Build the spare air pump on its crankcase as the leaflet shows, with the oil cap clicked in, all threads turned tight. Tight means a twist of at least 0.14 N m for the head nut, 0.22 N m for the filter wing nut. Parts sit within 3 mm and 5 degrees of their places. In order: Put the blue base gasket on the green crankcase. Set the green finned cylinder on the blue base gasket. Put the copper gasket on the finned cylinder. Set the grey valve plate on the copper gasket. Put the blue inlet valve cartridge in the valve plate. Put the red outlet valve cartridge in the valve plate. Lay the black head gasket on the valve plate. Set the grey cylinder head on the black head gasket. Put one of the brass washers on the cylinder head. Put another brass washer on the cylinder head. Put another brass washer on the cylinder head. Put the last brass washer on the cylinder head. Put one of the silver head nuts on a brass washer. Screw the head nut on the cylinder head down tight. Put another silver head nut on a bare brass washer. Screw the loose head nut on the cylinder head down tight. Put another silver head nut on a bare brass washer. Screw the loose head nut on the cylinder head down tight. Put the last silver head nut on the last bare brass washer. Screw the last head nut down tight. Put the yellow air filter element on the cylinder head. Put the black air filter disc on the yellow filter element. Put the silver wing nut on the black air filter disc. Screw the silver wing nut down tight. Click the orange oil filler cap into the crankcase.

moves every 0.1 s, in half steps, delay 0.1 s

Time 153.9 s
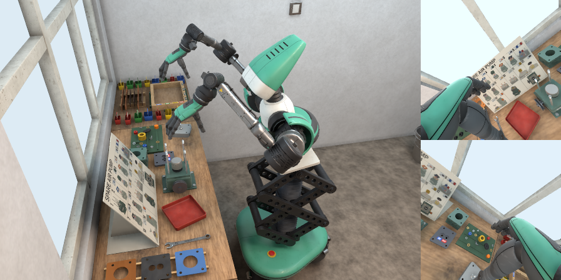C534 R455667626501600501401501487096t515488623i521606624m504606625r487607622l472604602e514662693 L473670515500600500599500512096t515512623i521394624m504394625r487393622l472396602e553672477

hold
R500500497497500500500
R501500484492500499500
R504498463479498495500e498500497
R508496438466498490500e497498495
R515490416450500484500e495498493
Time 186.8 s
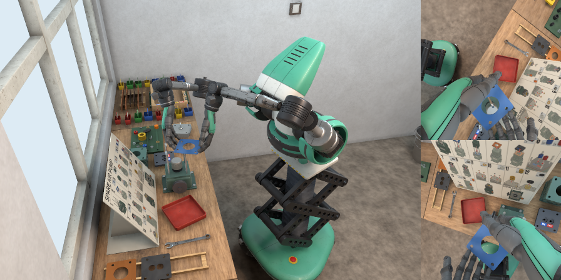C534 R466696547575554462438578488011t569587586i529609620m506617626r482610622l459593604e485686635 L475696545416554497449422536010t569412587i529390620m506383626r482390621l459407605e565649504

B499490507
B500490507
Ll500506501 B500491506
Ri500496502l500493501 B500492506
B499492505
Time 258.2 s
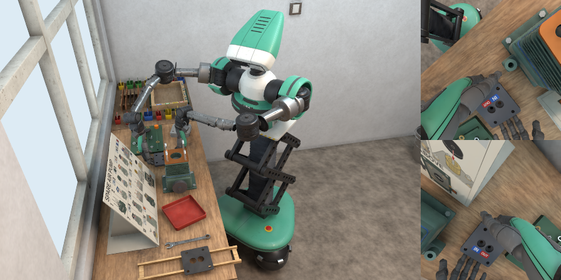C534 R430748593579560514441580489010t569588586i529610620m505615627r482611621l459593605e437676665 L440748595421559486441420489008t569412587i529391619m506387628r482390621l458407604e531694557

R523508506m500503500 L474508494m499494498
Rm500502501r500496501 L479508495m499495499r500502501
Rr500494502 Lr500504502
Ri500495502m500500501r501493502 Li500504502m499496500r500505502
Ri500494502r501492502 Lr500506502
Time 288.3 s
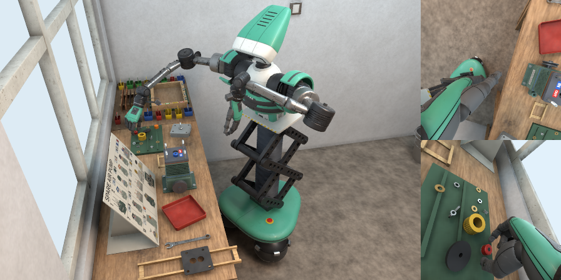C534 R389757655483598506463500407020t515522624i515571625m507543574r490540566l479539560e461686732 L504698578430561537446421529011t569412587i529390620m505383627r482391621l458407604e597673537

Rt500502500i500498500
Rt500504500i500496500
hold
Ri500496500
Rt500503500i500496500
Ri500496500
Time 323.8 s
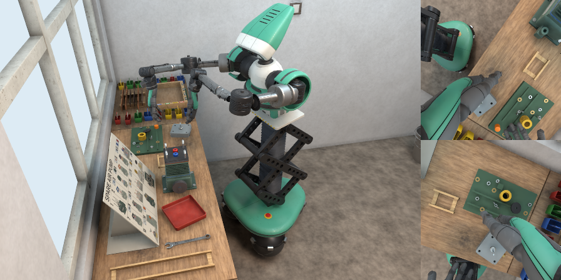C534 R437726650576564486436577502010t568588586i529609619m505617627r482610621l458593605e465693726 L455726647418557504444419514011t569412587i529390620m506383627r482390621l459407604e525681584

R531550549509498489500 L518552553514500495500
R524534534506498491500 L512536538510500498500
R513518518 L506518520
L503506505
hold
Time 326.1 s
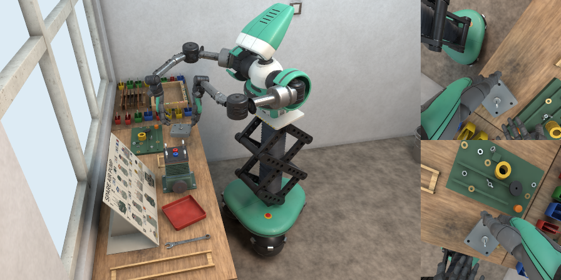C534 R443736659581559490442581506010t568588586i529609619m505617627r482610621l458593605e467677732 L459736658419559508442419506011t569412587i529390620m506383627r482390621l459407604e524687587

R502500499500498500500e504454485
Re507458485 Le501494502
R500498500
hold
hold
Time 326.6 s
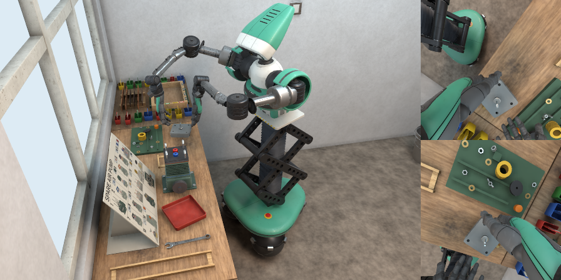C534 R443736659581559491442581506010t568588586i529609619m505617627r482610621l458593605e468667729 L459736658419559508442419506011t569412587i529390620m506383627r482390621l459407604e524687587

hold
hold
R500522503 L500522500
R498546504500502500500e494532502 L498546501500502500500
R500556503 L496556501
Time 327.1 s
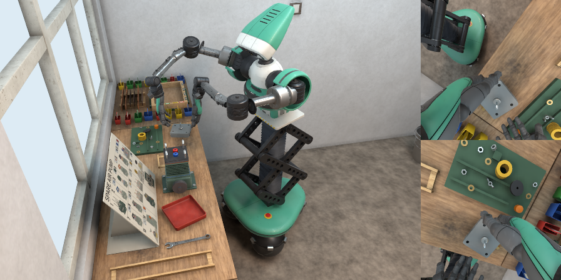C534 R443741660581559491442581506010t568588586i529609619m505617627r482610621l458593605e467670729 L459741658419559509442419506011t569412587i529390620m506383627r482390621l459407604e524689587

R503552500 L493550500
R513532498 L487532502
R525512497 L480512502
R530504498m501501499 L474504501
R530508498 L470504502m499501501
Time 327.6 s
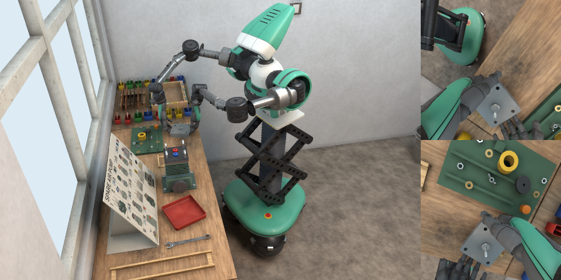C534 R445747659579561491439579507014t568588586i529612618m505621625r482614619l458593605e467673730 L456747658421560509440420507012t569412587i529388619m506381625r482388620l459407604e523692589

R525510497m501495502r500495502 L471506501i500503501r500504501
Ri500495503m501493503r500493503 L476506500500498507500m499505503
Ri500493503m501492504r500491503 Li500506502m498506503r500507502
R519510499i500492504m501490504r500490504 Li500508503m498507504r500508503
R519506499i499490504m501489505r500489504 L481504501m498508504r500509503
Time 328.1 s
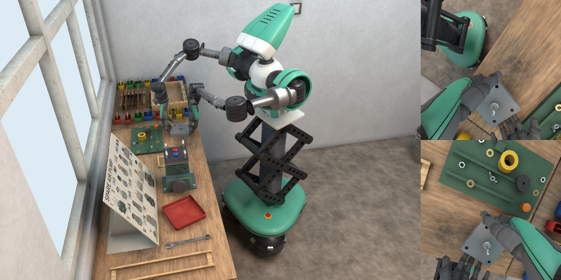C534 R446748659577563491437578507015t568588586i530615618m505622624r481615619l458593605e467672731 L455747659423563510437422507015t569412587i530386618m506379625r482386619l459407604e522692591

R519494499i499490504m501488505r501488504 L481492501i499509503m498509504r500510503
R519480499i499489504m501487505r501487505 L481476501i499510503m498510504r500511503
R519468496i499487504m501486505r501486505 L481464501m498512504r501512504
R521464495500500490500i499486504m501484505r501485505 L483458500i499512504m499514504r501513504
R524476496i499486504m502483505r501484505 L484470499i499513504m499515505r501514505
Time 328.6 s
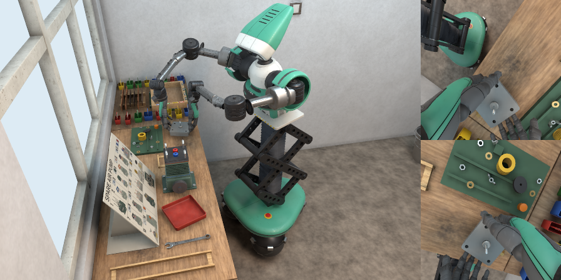C534 R446743660578562491438578507015t568588586i529614618m505622625r481615619l458593605e468671732 L454744659423563509438422508015t569412587i529386618m505378625r481385619l459407604e522690591

Ri499486504m502483505r501483505 Li499514505m500516505r501515505
Ri499486504m501482505 Li499515505m500517505r501516505
R522502497i499486504r501483505 Li499516505m500518505r501517505
Ri499486504m501482505 Li499516505r502518506
R525496497i499485504m501482506r501483504 L481486501i499516505m499518505r502518506
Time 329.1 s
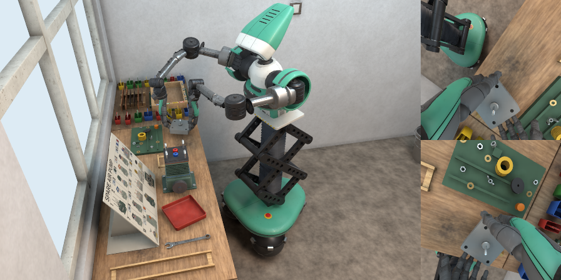C534 R445741660577563491438578507012t568588586i530611619m505619625r482612620l458593605e468670732 L455742659423563509437422508013t569412587i530388618m505380625r481387619l459407604e522689591

R524476496m501481506r501483504 L480466499i498516505m499519505r502519505
R523450494r501483504e504482499 L476440497i498516504m499519505r501519505e500488497
R522424490m501481505e506472498 L474414494502498513500i498516504r501519505e500464497
R522406490499502488500i498486504e508472497 L474398494i498516504m500518505e503444498
R522398490m501481505r501483504e508472494 L473386492502500513500m500518505r502519505e507426500
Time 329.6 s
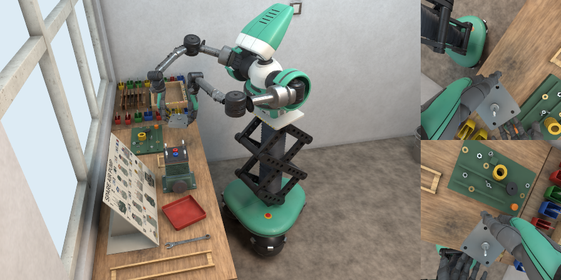C534 R444726659577563491437577508011t568588586i530610619m505618626r482610621l458593605e470664733 L454727658423563510437423509011t569412587i529390619m505382626r481389621l459407604e522682590

R522396490e508470490 L471386493e509416506
R521396488498502487500m501480505e507470485 L471386493m500518505e517406510
R521396488e507472483 L471388493502498513500e520408511
R519400485500502486500i499485504e506472474 L470390492503500515500e522420514
R518410480500502486500e504476468 L466402487503500515500m500519505r502519504e517444515
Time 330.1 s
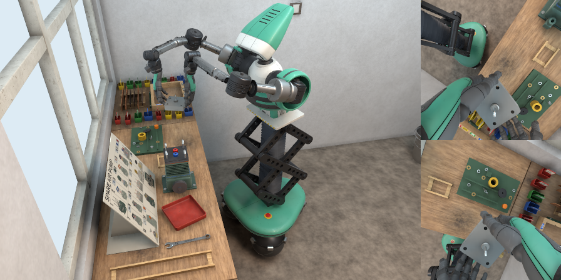C534 R442699657576563489437577510011t568588586i529610619m505618626r481610621l458593605e472656729 L453700656424564512437423511011t569412587i529391620m505382626r482390621l459407604e526659593

R508442470498504487500e500486461 L458436475503502515500
R502480464497506485500i498485504m501480505 L451474468502506513500
R508498473497506485500m501479505 L457492476r502519504
R520500484
Lm500519505
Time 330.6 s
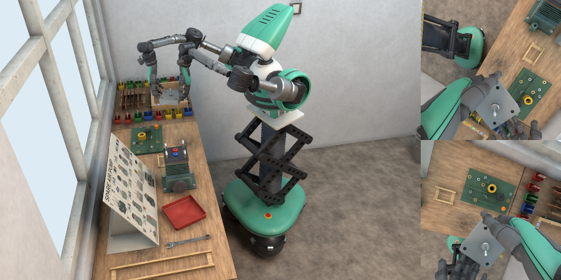C534 R438692652576563485438578513011t568588586i529610619m506618627r481610621l458593605e472654721 L448693650425564515437423514010t569412587i529391620m505383627r482390621l459407604e527657593

hold
Rr502483504 Lm500520505 B500501500
R528498491 B503504505
Rm501478504 Li498513504 B510509514
B517517525
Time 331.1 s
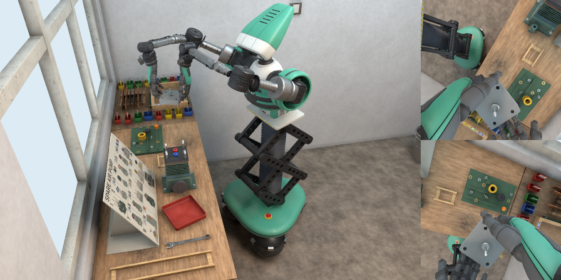C534 R438692651576563485438578512011t568588586i529610619m506618627r482610621l458593605e472654720 L448692649425564514437423514010t569412587i529391620m506383627r482390621l459407604e528657592

Ri498484504 B523524535
B527530543
B530533548
Rm501479505r501483505 Li498513503r502520505 B532536551
B533536552
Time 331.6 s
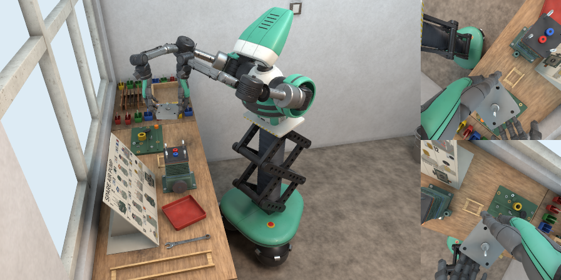C534 R438692610578563497437578503010t568588586i529610619m506617626r482609621l458593605e462654688 L449692609423564503436423504010t569412587i529391620m505383627r482390621l459407604e535657569

B531535550
Ri498484505r501483504 Lm500521504 B528531545
Li499512503 B525527539
B520521531
Rm500478505 B513514521
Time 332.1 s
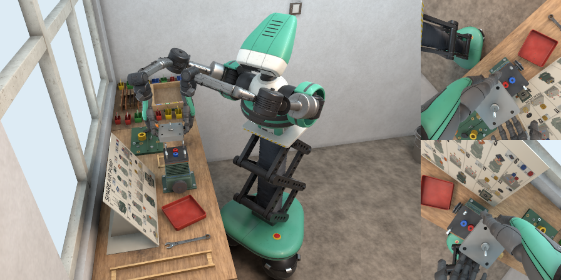C534 R447692562577563511437577492010t568588586i529610620m506617626r482609622l458593605e456654639 L458692563424564490436423492010t569412587i529391620m506383626r482390621l459407604e551657537

Ri498484504 Li498511502 B506506510
Rr501483503 L477492506499496516500
Rm501479506 Lr501521504
Rr501484503
Ri498484503 Lm500521505
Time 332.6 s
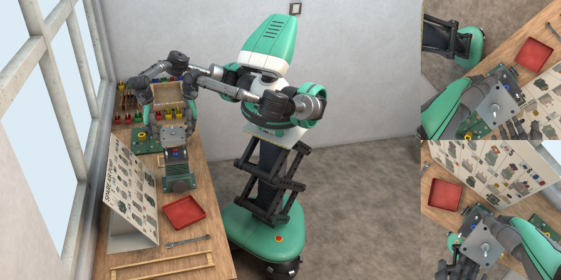C534 R448692560577563512438577490010t568588586i529609620m506617627r482609621l458593605e456654635 L459692561424564489436423491010t569412587i529391619m505383626r481391621l459407604e553657534

Li499510503r502520504
Rm500478505 Lm500520505
Ri498485503
Rm500479504
hold
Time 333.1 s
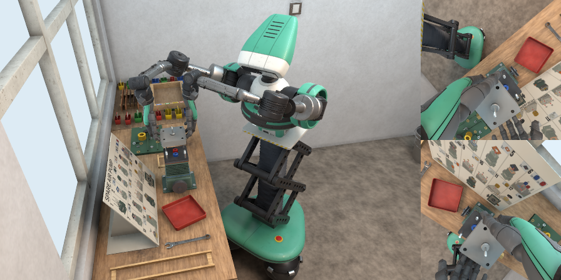C534 R448692559577563512437577490009t568588586i529608620m505616627r482609621l458593605e456654635 L459692560424564489436423491010t569412587i529391619m505383626r481391621l459407604e553657534

Ri498486504r501485504 L478494493r503520505
R530498498 L479494490
R535500483498498487500 L483498475493496515500i499510504
R540504470494496487500i499486504 L488502462489494515500
R541512471494496487500r502485504 L489510464490494517500m500522505
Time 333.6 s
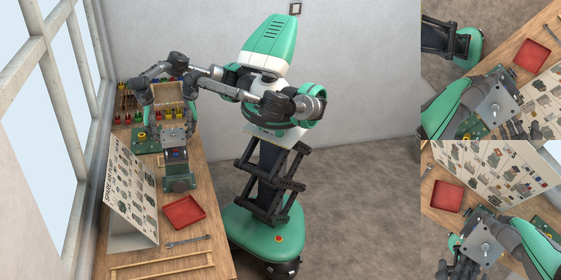C534 R449692556576564511438577488010t568588586i529609620m505617627r481609621l458593605e456654634 L459693558424564487436423493011t569412587i529390620m505383626r482390621l459407604e553657533

R536518482496498488500 L486514473493496517500
R533514494 L481508487i499511503
R530504501
Ri498485503 L479494498498496514500r502522504
Li499511503
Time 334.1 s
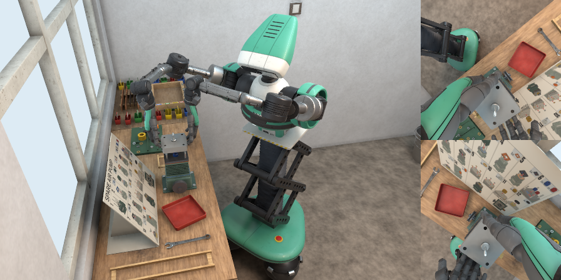C534 R450696553576564509437576485010t568588586i529610620m505617627r482610621l458593605e456655632 L460696554424563484437422495011t569412587i529390620m505383626r482390621l459407604e555658531

Lm501522505
L480492492i499511502
Rm501478505 L478494493
R531504503502496486500 L479498495498496514500m500522505
R533510502i499486504 L479504495
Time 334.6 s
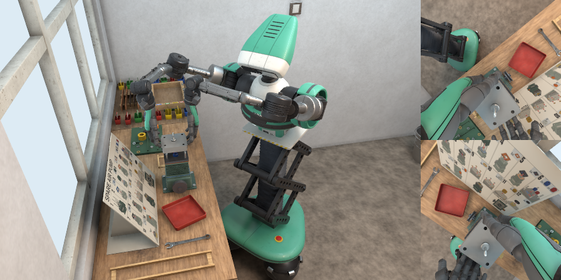C534 R450696553576564510437576485010t568588586i529609619m506617627r482609621l458593605e456655632 L460696554424563484437423494009t569412587i529392620m506384627r482391621l459407604e555658531

R533512502r501485503 L481506494496496515500
R531510503500498486500 L480506492i498509503r502520505
R531506503
R531502503502498486500i498486504 L479496495
hold
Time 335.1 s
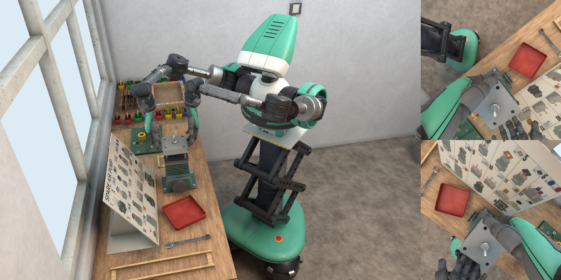C534 R450698553576564509437576484010t568588586i530609619m506617627r482609621l458593605e455656633 L460699554424563483437423495010t569412587i529391620m505383627r482390621l459407604e555658530

Rr500486504 Li499509503r502520504
R531500503 L479496495
R531512503 L479508495
R531526503 L478520493i499509502
R531532503 L478526493
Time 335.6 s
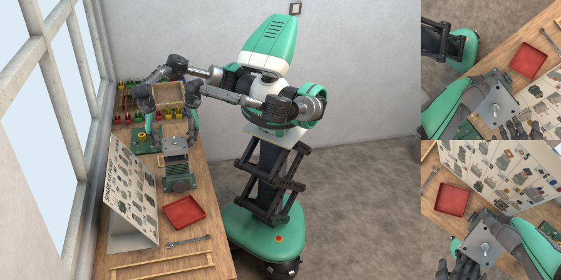C534 R450700553576564510437576484010t568588586i529610620m506617627r482610621l458593605e455657633 L461701554424563483437423495010t569412587i529391620m505383627r482391621l459407604e555659530

R530530501 L479524495
R526522502m500478504 L484516494
R521514502 L489506495
R514506500 L496500498m500521505
R509500499m500480504e503502491 L502496499i500507502
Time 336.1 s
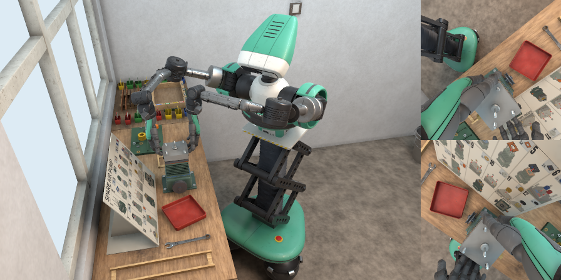C534 R449706552577564510438577484008t568588586i529607621m505614627r481607622l458593605e454660633 L461707554424562483438422495008t569412587i529393620m505385628r482393622l459407604e556661528

R503496498i499490502m500482504r501490502 L504490499i500504502m500518504r502516503
R499486498i499493502m501485503r501493502 L507480500i500502501m500515503r502513502
R499462498i499496501m501489503r501496501 L507458500i500498500m500512502r502509502
R502442499i500499500m501492502r501499500 L506440501i500494498m500508501r501505501
R503438500i501505498m500495501r501503499 L504438502i500493498m500504500r501501501
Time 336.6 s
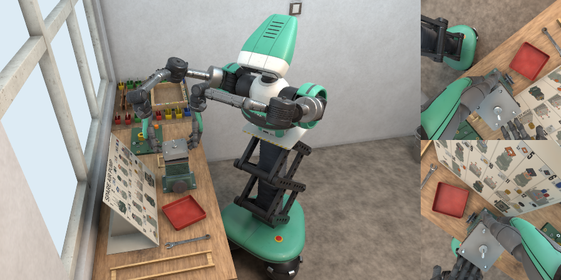C534 R447700551579560511441579485000t568588586i528599623m506601631r482598624l458593605e455659629 L464700554421559482441419495000t569412587i529395621m505399631r484406625l459407604e559659527

R498452501i501510497m500510498r500509498 L505452504m500491498r499489498
R497472500i501509498m500515496r499509497 L503472500m500485497r498486497
Rm500513496r499507498 L500490500m500487497r498489497
Ri500502499 Lr499494498
Lm500497499
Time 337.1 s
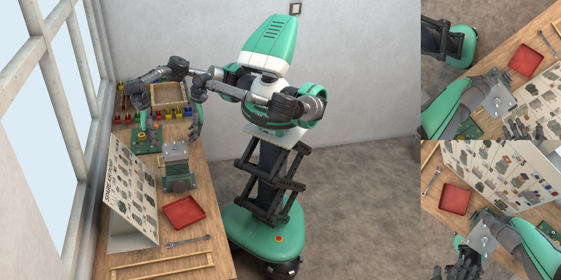C534 R447693551580560511442580485009t568588586i529609620m506615627r482609621l458593605e457657627 L464693555421558482442419495009t569412587i529391620m505385628r482392622l459407604e560656527

Rm500501500
hold
hold
R500500503
hold
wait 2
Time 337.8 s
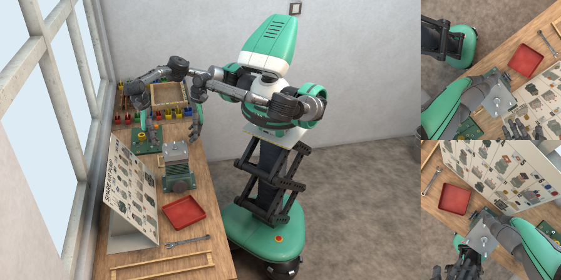C534 R447693552580560511442580485010t568588586i529609619m506616627r482610621l458593605e457657628 L464693555420558482442419495010t569412587i529391620m505384627r482390621l459407604e560656527

R502496499
R502488499e499502498 L501490502e501490502
R501474502e496504501 L501476502e502482506
R501462504498500501500e499496498 L502460503e504468509
R502456503e503494493 L504456502e504466509
R503446500e506486488 L503446500e505460511
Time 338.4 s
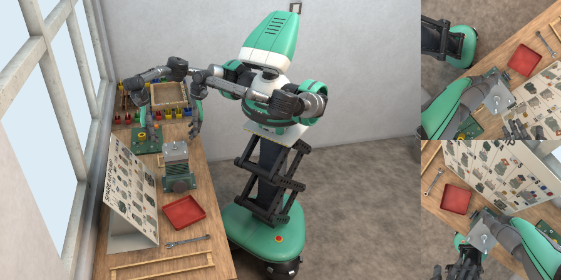C534 R447687552579560511442580484010t568588586i529609619m506616627r482610621l458593605e456657627 L465687555420558482442419495010t569412587i529391620m505384627r482390621l459407604e560650529

R502448499e511476488 L500446500e504456512
R501454502e512472489 L500454500e504456512
R501460502e510470490 L500460500e506460508
R500460500e512470489 L500458500e506460508
R499462498e512470489 L500460500e505460507
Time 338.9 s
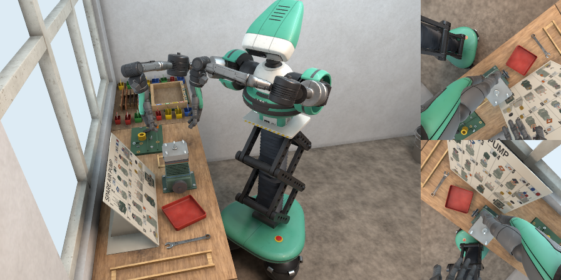C534 R447675552579560511442580484010t568588586i529609619m506616627r482610621l458593605e459651624 L465675555420558482442419495010t569412587i529391620m505384627r482390621l459407604e561641532

R502460499e514468488 L502460499e503460508
R500458500e512466489 L500458500e503460508
R500458500e514462488 L500458500e503460508
R500460500e513460491 L500460500e503460508
R502468499e510464493 L500468500e502468506
